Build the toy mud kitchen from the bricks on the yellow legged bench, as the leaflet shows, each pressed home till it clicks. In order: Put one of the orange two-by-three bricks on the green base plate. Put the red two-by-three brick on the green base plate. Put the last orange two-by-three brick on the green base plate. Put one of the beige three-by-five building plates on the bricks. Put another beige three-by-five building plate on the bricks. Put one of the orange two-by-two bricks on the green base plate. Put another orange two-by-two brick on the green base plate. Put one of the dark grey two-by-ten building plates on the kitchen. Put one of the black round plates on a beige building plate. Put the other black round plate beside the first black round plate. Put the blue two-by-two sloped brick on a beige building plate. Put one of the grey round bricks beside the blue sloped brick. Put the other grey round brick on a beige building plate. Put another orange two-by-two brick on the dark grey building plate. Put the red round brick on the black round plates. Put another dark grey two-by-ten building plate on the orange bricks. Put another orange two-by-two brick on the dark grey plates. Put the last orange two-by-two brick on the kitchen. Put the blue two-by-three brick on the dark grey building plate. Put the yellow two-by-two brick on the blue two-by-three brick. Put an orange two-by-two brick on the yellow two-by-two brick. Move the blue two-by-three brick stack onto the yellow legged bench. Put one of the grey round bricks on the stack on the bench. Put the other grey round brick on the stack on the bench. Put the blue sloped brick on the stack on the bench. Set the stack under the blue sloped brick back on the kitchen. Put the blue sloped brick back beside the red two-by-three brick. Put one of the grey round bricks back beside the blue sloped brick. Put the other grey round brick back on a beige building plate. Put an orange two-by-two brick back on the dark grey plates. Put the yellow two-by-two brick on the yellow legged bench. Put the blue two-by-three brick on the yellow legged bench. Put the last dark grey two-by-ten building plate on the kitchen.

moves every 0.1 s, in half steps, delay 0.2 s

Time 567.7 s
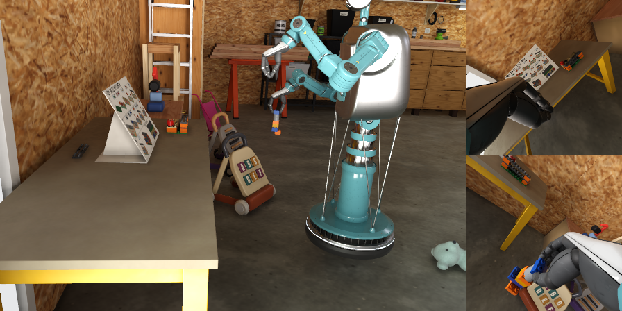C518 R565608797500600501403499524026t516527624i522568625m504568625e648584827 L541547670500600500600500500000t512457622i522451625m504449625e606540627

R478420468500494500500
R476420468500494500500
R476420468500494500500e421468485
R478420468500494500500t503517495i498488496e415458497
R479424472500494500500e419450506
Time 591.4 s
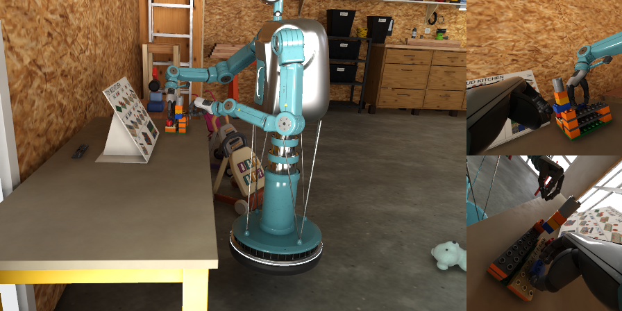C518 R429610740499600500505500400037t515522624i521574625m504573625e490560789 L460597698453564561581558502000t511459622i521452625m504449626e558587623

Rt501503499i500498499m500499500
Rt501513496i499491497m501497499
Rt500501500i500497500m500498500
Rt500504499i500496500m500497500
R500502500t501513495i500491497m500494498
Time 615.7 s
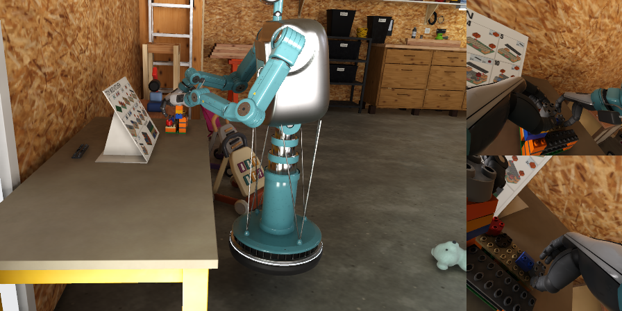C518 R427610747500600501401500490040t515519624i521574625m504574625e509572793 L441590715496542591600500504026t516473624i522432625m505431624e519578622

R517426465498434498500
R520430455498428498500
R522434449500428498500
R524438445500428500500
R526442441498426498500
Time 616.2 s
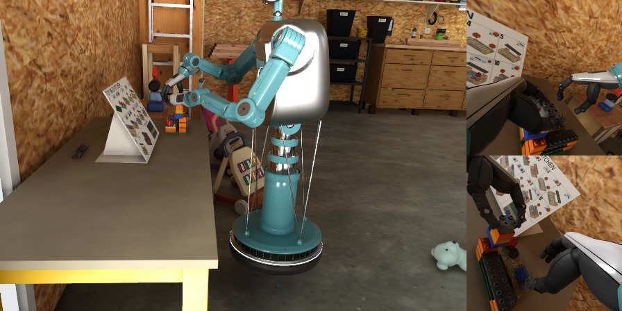C518 R430590740499600501418500443046t515517624i521577625m504578625e501562800 L441590715496542591600500504026t516473624i522432625m505431624e519578622

R528446437498426498500
R528450437498428498500
R530470437500432498500
R526490441500438498500
R517510461500456498500
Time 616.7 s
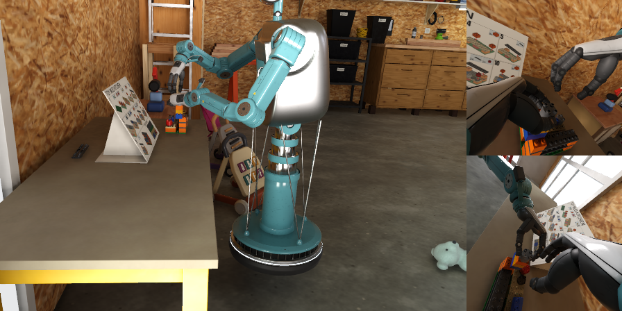C518 R437575725499600500470500405046t515517624i521577625m504578625e489554794 L441590715496542591600500504026t516473624i522432625m505431624e519578622

R507522484500474500500
R502520498498488500500
R500512500
R498504500500498500500
R498504500
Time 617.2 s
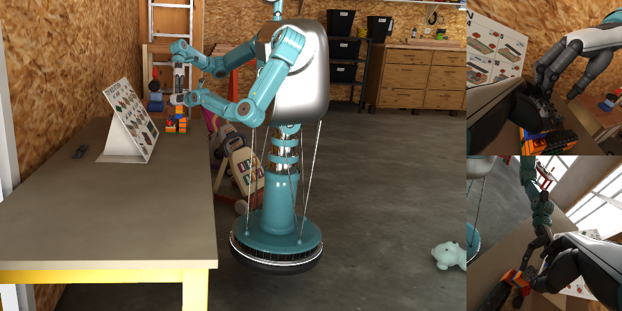C518 R441577716500600500505500400046t515517624i521577625m504578625e484554786 L441590715496542591600500504026t516473624i522432625m505431624e519578622

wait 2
R500500500
hold
Lt501476492i499517495m500508498
L500502500t501470489i498520493m500510497
L500500500t501477492i499516495m500508498
Lt500492498i500505499m500503499
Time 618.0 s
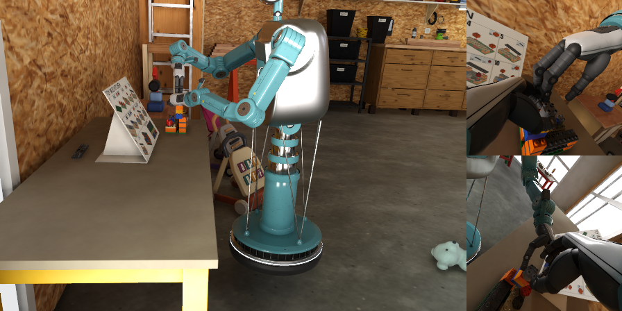C518 R441578716500600500506500400046t515517624i521577625m504578625e484554786 L441590715496542591600500504026t516473624i522433625m505431625e519578622

Lt500501500i501499500m500499500
Lt500502500
Lt500502500i500498500m500498500
Lt500502500i500498500m500498500
Lt500506500i499494500m500494500
Lt500507500i499493500m500494500
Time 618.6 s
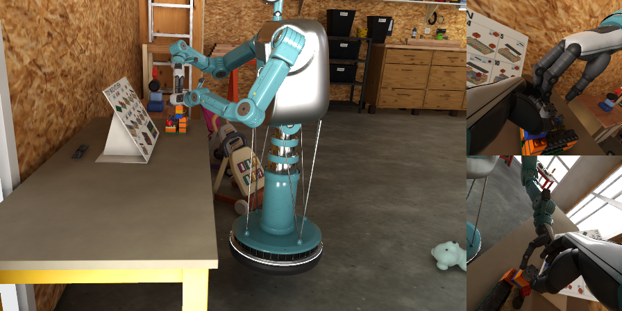C518 R441578716500600500506500400046t515517624i521577625m504578625e484554786 L441590715497542591600500504031t516475624i522430625m504429625e519578622

Lt499506500m500496500
hold
Lt499502500
hold
hold
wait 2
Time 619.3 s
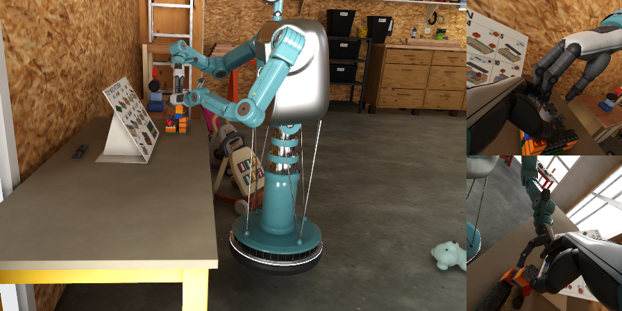C518 R441578716500600500506500400046t515517624i521577625m504578625e484554786 L441590715497542591600500504045t515483624i521423625m504423625e519578622

hold
L500502500
L500510500
L500518500
L498518500500498500500
L498514500
L500510500500498500500
L500508500
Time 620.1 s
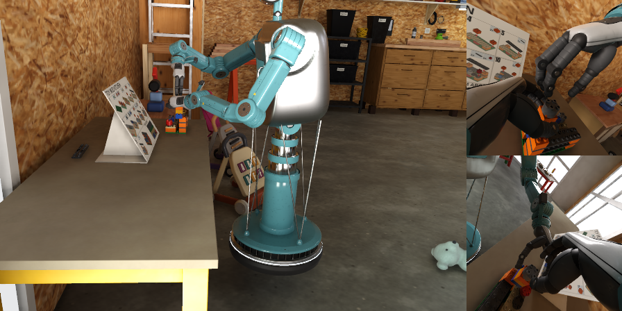C518 R441578716500600500506500400046t515517624i521577625m504578625e484554786 L440593715496542591600500504045t515483624i521423625m504423625e520579623

L500506500
hold
L500502500
hold
hold
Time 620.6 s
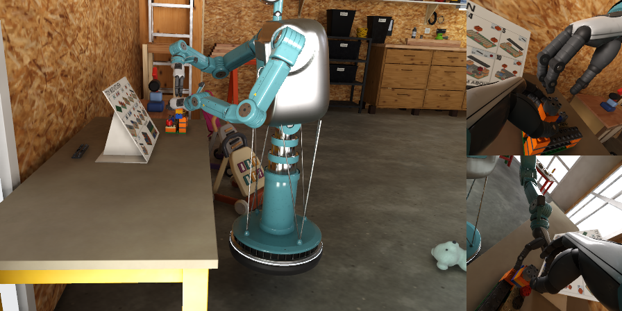C518 R441578716500600500506500400046t515517624i521577625m504578625e484554786 L440594715495542591600500505045t515483624i521423625m504423625e520579623

Lt500498500i500503500m500502500
Lt500497500i500502500m500501500
L498500498t501490499i499506499m500503500
Lt500499500i500501500m500500501
Lt500493500i500505500m500503500
Lt499504501i500499501m500501500
Lt500501501i500501500
Lm500502500
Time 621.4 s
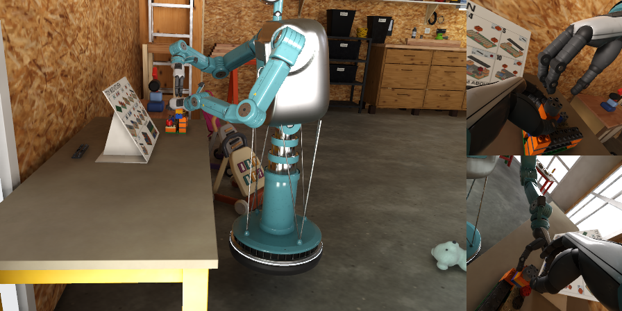C518 R441578716500600500506500400046t515517624i521577625m504578625e484554786 L440594715495542591600500505037t515478624i521427625m504425625e520579623

Lt500499500i500501500m499500500
Lt500494499i500504500m500502500
Lt500498500i500502500m500502500
Lt500495499i500503499
Lt501489497i500506498m500503499
Lt502479494i499513497m500507498
Lt502476493i499516496m500508498
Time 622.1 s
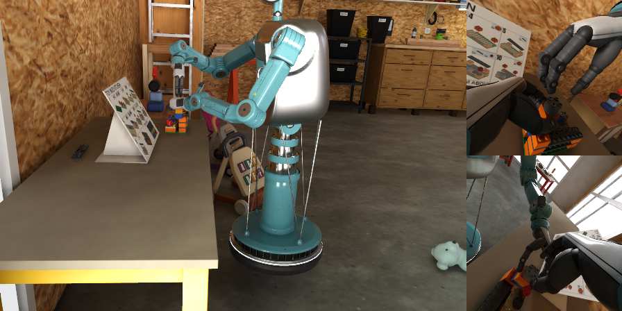C518 R441578716500600500506500400046t515517624i521577625m504578625e484554786 L440594714495542591600500505031t515476624i521431625m504429625e520579623

Lm500508498
Lt502477493i500516495
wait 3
R502512500 L500502500
R502524500 L500504500
R502532500500502502500 L500506500
